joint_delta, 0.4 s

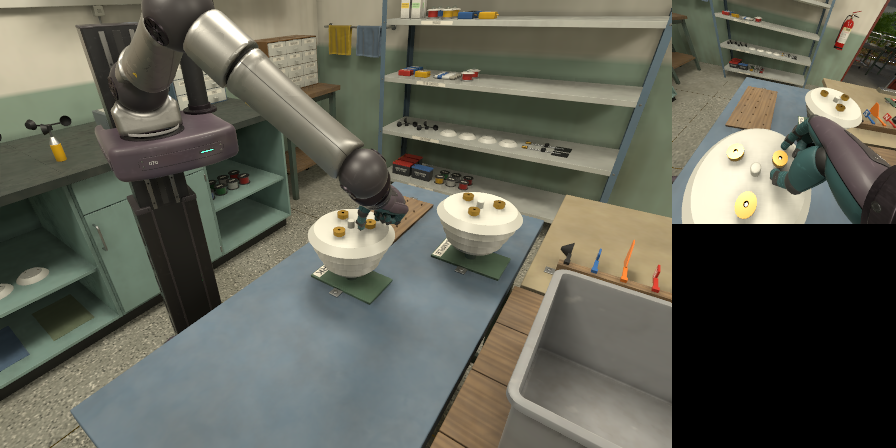R joints -5 67 26 69 23 61 -81, 492 305 168, -43 1 -90, -7 100 4, 20, tips 15 22 125, 15 71 126, 7 43 74, -10 40 66, -22 39 60. Torso joints 832. Base. Camera 1017 -152 577, -70 49 -51, 59 81 -3

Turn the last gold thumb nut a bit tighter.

R499508499497499496497493t500506500i500493500m500500500l500500500 B500500500
